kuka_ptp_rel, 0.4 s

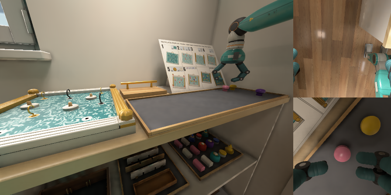R joints 79 102 -57 74 -77 85 -51, 476 -600 854, -1 -1 -100, -71 -71 1, 36, tips 0 -28 129, 12 26 131, -12 26 130. L joints 97 124 -53 131 -65 93 -52, 330 396 954, -2 8 -100, 2 -100 -8, 126, tips 0 75 145, 12 -74 147, -12 -74 147. Torso joints 356. Base. Head -23 17. Camera 178 -36 922, 88 -37 -29, -39 -92 0

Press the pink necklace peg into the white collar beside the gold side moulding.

R: PTP_REL {A1 -1.59, A2 -0.52, A3 -0.56, A4 0.00, A5 0.23, A6 -2.20, A7 -0.15}
L: GRIP(126.0)
